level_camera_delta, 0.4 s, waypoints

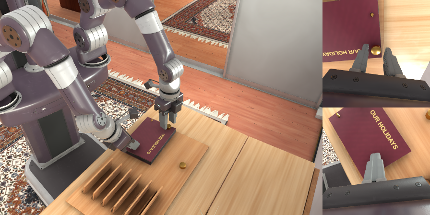R -83 693 618, 45 82 34, 61 0 -80, 0. L 32 684 722, -1 100 1, 72 0 69, 35. Base. Camera 741, 1 65 76, 100 -1 0

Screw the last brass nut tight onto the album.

R501504500500500500501 L501497500501399500506 B500500500
